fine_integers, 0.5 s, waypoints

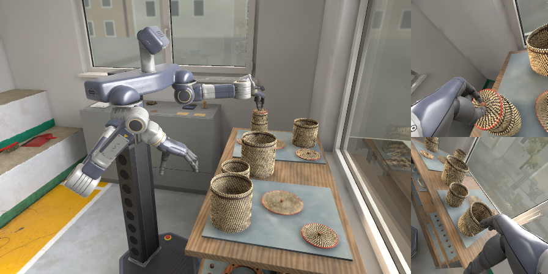R 360 -278 262, 2 3 -100, 71 70 3, 96, tips 15 -12 123, 21 106 124, 4 106 125, -13 107 122, -28 104 102. L 323 760 198, 4 5 -100, -35 -94 -6, 0, tips 15 -37 124, 16 -60 125, 7 -45 63, -10 -43 56, -22 -42 51. Base. Camera 865 -992 752, -44 81 -39, 88 48 -1
36010,-27785,26229,12031,28918,486,9600,1495,-1206,12306,2110,10566,12424,395,10633,12532,-1254,10669,12162,-2814,10436,10223,32308,76027,19797,-30377,5440,-414,34,1477,-3678,12401,1559,-5953,12536,700,-4472,6270,-993,-4347,5618,-2161,-4176,5102,0,0,0

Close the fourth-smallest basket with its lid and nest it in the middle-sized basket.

36005,-27755,26216,12026,28911,480,9600,1492,-1200,12307,2112,10562,12425,393,10631,12533,-1256,10666,12164,-2815,10434,10224,32280,76065,13663,-30362,5423,-416,0,1585,-5047,11922,1753,-4595,12059,691,-4478,6353,-1003,-4367,5583,-2124,-4177,5158,3,-1,3
